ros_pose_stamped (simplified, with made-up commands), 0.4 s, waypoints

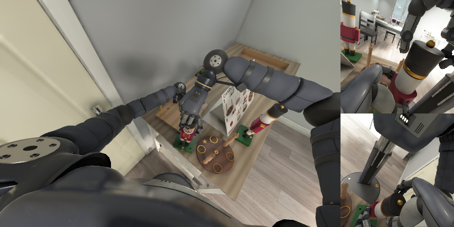R 372 9 297, 0 0 -100, -93 37 0, 58, tips 15 10 124, 24 83 126, 6 83 126, -10 42 63, -22 40 58. L 379 7 178, -83 3 -55, 4 100 0, 59, tips 16 -9 125, 24 -83 125, 7 -83 125, -11 -42 56, -22 -42 51. Base. Head 17 56. Camera 118 21 697, 53 16 -83, 29 -96 0
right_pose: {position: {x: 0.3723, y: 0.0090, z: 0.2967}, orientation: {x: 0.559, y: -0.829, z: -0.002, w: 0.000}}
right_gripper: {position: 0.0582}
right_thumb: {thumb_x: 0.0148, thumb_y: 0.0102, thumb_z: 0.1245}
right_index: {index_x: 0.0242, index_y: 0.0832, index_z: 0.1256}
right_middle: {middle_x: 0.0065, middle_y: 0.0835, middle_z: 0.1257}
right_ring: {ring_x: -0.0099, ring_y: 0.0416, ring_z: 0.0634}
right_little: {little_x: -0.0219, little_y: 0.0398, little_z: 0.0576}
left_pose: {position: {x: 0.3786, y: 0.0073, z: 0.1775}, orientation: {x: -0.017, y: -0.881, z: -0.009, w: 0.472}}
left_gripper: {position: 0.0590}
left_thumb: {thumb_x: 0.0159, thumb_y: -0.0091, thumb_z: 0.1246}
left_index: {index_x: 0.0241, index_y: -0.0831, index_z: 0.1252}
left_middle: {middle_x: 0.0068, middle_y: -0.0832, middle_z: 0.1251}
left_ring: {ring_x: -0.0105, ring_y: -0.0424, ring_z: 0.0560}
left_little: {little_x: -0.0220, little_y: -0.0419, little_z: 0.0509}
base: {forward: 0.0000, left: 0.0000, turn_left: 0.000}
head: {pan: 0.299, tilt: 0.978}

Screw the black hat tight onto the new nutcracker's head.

right_pose: {position: {x: 0.3732, y: 0.0094, z: 0.2964}, orientation: {x: 0.793, y: -0.609, z: 0.000, w: 0.003}}
right_gripper: {position: 0.0489}
right_thumb: {thumb_x: 0.0148, thumb_y: 0.0152, thumb_z: 0.1245}
right_index: {index_x: 0.0232, index_y: 0.0782, index_z: 0.1256}
right_middle: {middle_x: 0.0065, middle_y: 0.0785, middle_z: 0.1257}
right_ring: {ring_x: -0.0098, ring_y: 0.0401, ring_z: 0.0662}
right_little: {little_x: -0.0207, little_y: 0.0386, little_z: 0.0592}
left_pose: {position: {x: 0.3786, y: 0.0075, z: 0.1769}, orientation: {x: -0.017, y: -0.881, z: -0.009, w: 0.472}}
left_gripper: {position: 0.0441}
left_thumb: {thumb_x: 0.0173, thumb_y: -0.0393, thumb_z: 0.1193}
left_index: {index_x: 0.0226, index_y: -0.0666, index_z: 0.1232}
left_middle: {middle_x: 0.0056, middle_y: -0.0679, middle_z: 0.1221}
left_ring: {ring_x: -0.0107, ring_y: -0.0427, ring_z: 0.0558}
left_little: {little_x: -0.0215, little_y: -0.0419, little_z: 0.0507}
